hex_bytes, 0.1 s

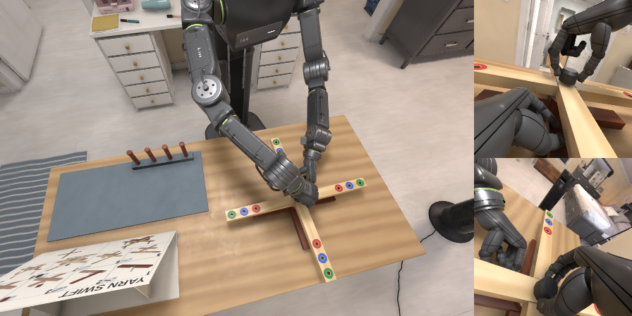R 209 669 230, -2 100 0, 99 1 -14, 28, tips 12 18 105, 21 58 106, 5 58 105, -8 34 56, -18 33 50. L 208 737 294, -73 57 -38, -46 0 89, 5, tips 13 -27 105, 13 -51 105, 5 -37 62, -8 -34 55, -18 -33 50. Base. Camera 767, 1 88 48, 100 -1 0

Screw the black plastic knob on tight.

80A7F7800805811A63E2D81A8A77C07F67A57E87F67B17E88008007E67FE7FE7EE800800800800800800F38800800800800800800800800800800800800800800800800800800
